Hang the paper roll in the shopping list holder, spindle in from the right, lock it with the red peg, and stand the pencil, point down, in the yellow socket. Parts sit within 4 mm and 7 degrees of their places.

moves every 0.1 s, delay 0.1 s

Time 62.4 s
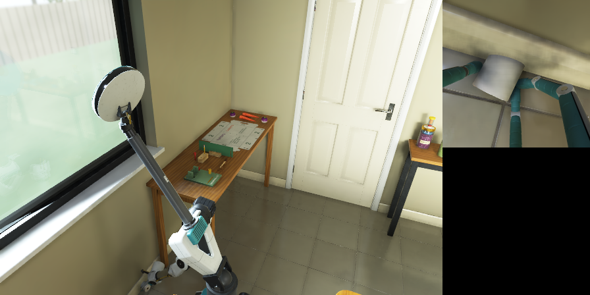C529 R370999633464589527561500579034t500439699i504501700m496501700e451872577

hold
Rt500521499i473485486m528486486
hold
hold
R505494497
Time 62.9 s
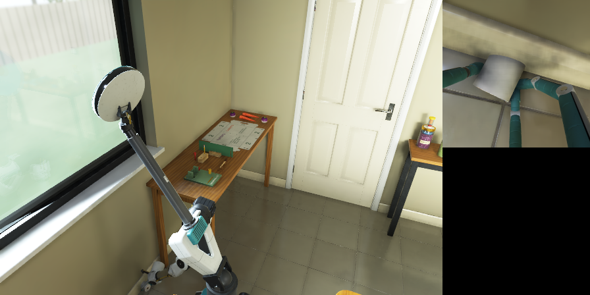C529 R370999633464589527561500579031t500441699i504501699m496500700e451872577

R510490494
R513486491
R513483491
R513480491
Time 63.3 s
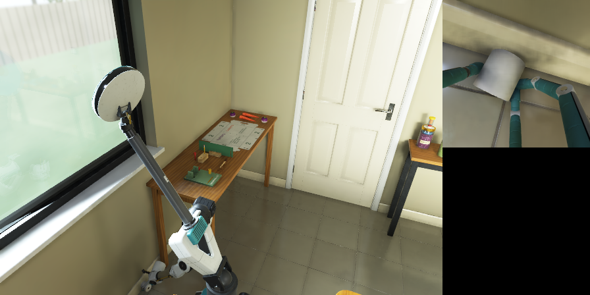C529 R373996631464589527561500579031t500441699i504501699m496500700e457873571

R514477490e527503483
R515470488e536504485
R517463486e545504489
R518459484e548503490
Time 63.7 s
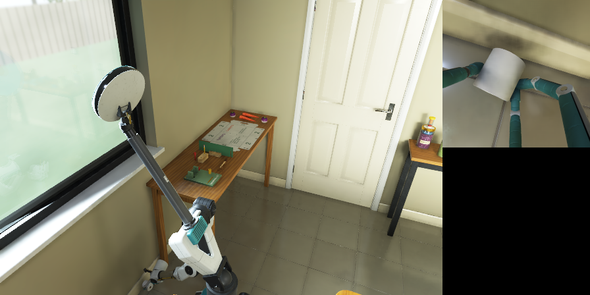C529 R378988628464589527561500579031t500441699i504501699m496500700e470874565

R518457482e547501493
R518458482e544500494
R517460484e537498492
R514467486e526497490
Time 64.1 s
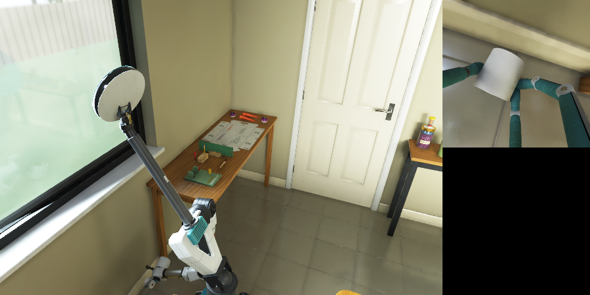C529 R384974622464589527561500579031t500441699i504501699m496500700e485874562

R510475490e516496491
R507485494e508497495
Re502499498
hold
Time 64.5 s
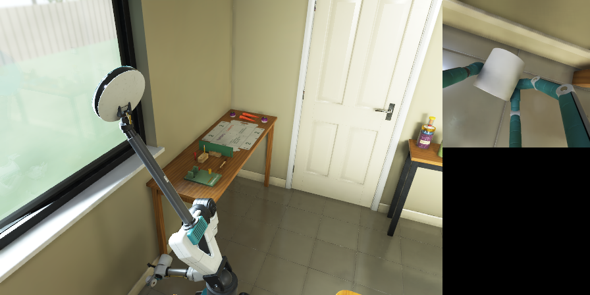C529 R388967619464589527561500579031t500441699i504501699m496500700e490873559

hold
hold
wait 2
R499499500
hold
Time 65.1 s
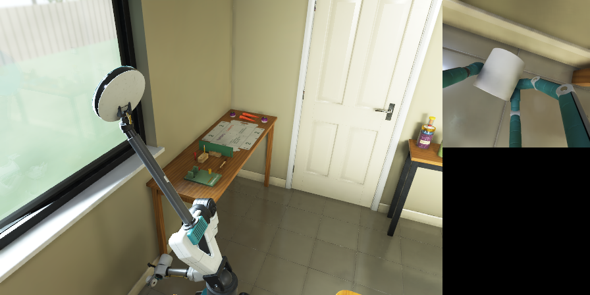C529 R388967619464589527561500579031t500441699i504501699m496500700e490873559

hold
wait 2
R500497499
R499493500e498496502
R498488500e498492502
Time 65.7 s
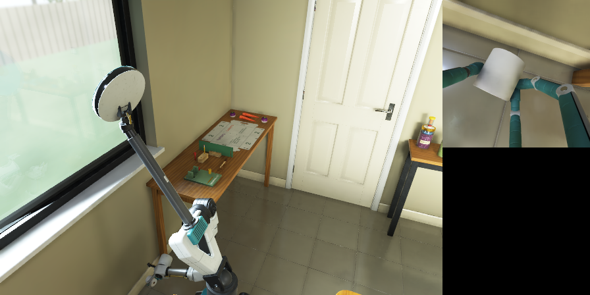C529 R388966619464589527561500579031t500441699i504501699m496500700e490873559

R498483501500500501500e498488502
R499480500e499484502
R499476500e499481502
R498472500e499478501
